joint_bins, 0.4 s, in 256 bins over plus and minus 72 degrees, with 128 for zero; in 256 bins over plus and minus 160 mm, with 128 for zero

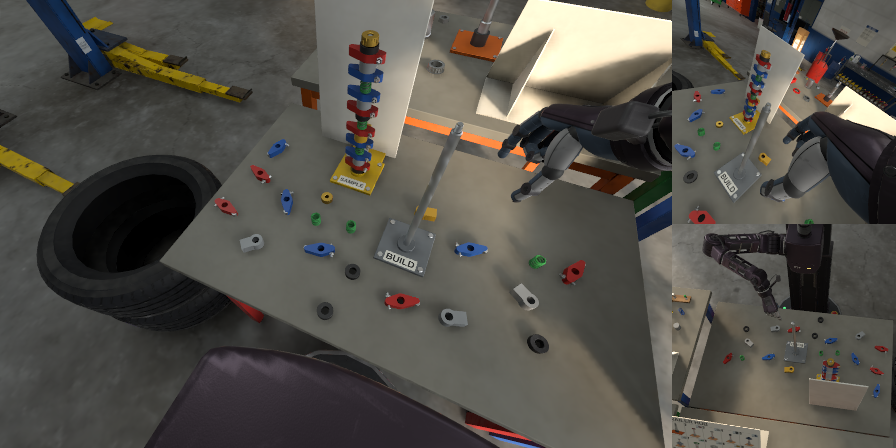R joints 136 52 -121 130 90 -46 65, 418 -73 1072, -9 25 -96, 94 35 0, 38, tips 12 5 104, 12 74 105, 5 37 62, -9 34 55, -18 33 50. Torso joints 629. Base. Head 24 59. Camera 113 26 1335, 47 22 -85, 41 -91 0

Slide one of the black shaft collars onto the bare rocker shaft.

105 149 126 113 151 137 62 121 128 128 128 128 128 128 128 128 128 128 128 128 128 128 128 128 128 128 128 128 128
